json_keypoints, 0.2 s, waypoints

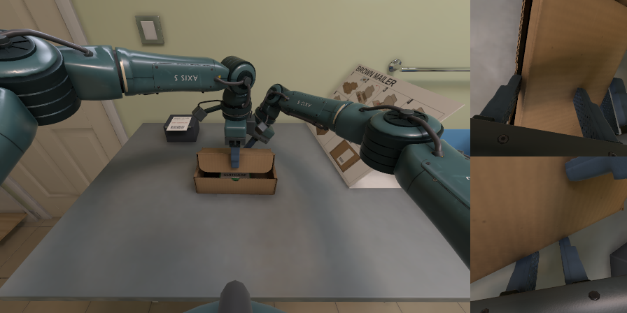R 626 -14 55, -1 54 -84, 0 84 54, 26. L 517 -1 113, 6 1 -100, 100 -3 6, 64. Base. Head 0 38. Camera 115 0 416, 79 0 -61, 0 -100 0
{"right": {"points": [627.8, -78.0, 156.5, 626.0, -33.1, 42.9, 626.1, 5.7, 67.5]}, "left": {"points": [510.2, -2.0, 233.0, 558.8, -2.6, 115.5, 475.1, 0.2, 110.9]}, "base": [0.0, 0.0, 0.000], "head": [0.000, 0.658]}

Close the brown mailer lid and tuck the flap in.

{"right": {"points": [628.0, -78.2, 156.3, 625.8, -33.4, 42.7, 625.9, 5.5, 67.3]}, "left": {"points": [505.8, -3.1, 221.8, 557.3, -2.7, 105.6, 474.0, 0.1, 98.8]}}
